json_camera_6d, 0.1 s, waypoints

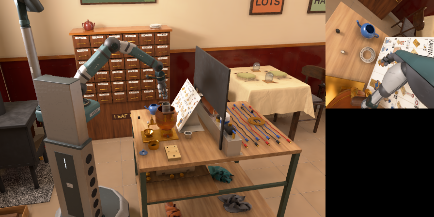R 0 -81 1899, 9 99 -7, 27 5 96, 96, tips 15 -17 120, 21 111 121, 4 111 122. Base. Camera 974, -1 -90 -43
{"arm": {"position": [0.000, -0.081, 1.899], "rotation": [-0.959, 0.102, 0.264, 0.270, 0.047, 0.962], "gripper": 0.096, "thumb": [0.015, -0.017, 0.120], "index": [0.021, 0.111, 0.121], "middle": [0.004, 0.111, 0.122]}, "base": [0.000, 0.000, 0.000]}

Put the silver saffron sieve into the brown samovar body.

{"arm": {"position": [0.001, -0.064, 1.946], "rotation": [-0.826, 0.003, 0.564, 0.559, -0.130, 0.819], "gripper": 0.096, "thumb": [0.015, -0.018, 0.120], "index": [0.021, 0.111, 0.121], "middle": [0.004, 0.111, 0.122]}, "base": [0.000, 0.000, 0.000]}
